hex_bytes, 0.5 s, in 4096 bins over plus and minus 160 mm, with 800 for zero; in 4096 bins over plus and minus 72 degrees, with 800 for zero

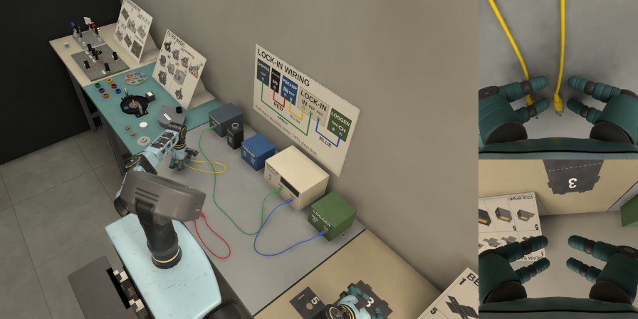R 373 999 386, 72 57 40, -48 0 88, 24, tips 19 -20 109, 19 20 109, -19 19 109, -19 -20 109. L -265 1201 1120, 0 100 0, -37 0 -93, 23, tips 19 19 109, 19 -20 109, -19 -20 109, -19 20 109. Base. Camera 1194, 0 72 70, 100 0 0

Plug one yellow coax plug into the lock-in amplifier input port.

8027F87FF800800800C8880080080080080080080080080080080080080B7FD800800800800E208007BD7FF8008438018008408058007B8804800800800
